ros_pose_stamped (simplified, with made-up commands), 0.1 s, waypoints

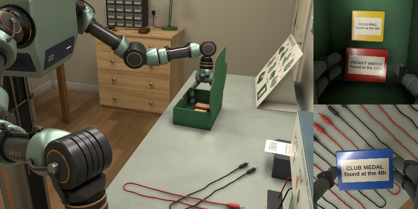R 496 -703 128, 13 -18 -97, -81 -59 0, 84, tips 0 -52 146, 12 49 147, -12 49 147. L 627 305 38, -1 -23 -97, -98 21 -4, 82, tips 0 51 145, 12 -47 147, -12 -48 146. Base. Camera 631 -1009 601, -15 90 -41, 99 16 0
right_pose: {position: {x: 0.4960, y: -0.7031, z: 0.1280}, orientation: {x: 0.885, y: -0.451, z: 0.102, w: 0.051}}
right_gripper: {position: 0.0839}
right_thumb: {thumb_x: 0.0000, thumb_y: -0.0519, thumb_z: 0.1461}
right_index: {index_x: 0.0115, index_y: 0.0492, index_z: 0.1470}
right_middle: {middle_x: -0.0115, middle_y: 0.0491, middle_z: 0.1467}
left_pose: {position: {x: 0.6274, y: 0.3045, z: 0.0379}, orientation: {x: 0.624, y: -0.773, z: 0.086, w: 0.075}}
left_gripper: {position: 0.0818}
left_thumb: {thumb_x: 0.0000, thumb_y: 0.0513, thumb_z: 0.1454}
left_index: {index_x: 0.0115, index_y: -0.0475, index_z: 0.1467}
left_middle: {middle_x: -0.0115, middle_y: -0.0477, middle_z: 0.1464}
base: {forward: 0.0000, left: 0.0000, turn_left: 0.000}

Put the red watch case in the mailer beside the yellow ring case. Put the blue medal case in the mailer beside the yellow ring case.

right_pose: {position: {x: 0.4957, y: -0.7027, z: 0.1287}, orientation: {x: 0.885, y: -0.452, z: 0.099, w: 0.051}}
right_gripper: {position: 0.0694}
right_thumb: {thumb_x: 0.0000, thumb_y: -0.0379, thumb_z: 0.1461}
right_index: {index_x: 0.0115, index_y: 0.0378, index_z: 0.1469}
right_middle: {middle_x: -0.0115, middle_y: 0.0375, middle_z: 0.1466}
left_pose: {position: {x: 0.6211, y: 0.3055, z: 0.1159}, orientation: {x: 0.626, y: -0.771, z: 0.092, w: 0.066}}
left_gripper: {position: 0.0809}
left_thumb: {thumb_x: 0.0000, thumb_y: 0.0495, thumb_z: 0.1454}
left_index: {index_x: 0.0115, index_y: -0.0477, index_z: 0.1467}
left_middle: {middle_x: -0.0115, middle_y: -0.0480, middle_z: 0.1463}
base: {forward: 0.0001, left: -0.0006, turn_left: 0.000}
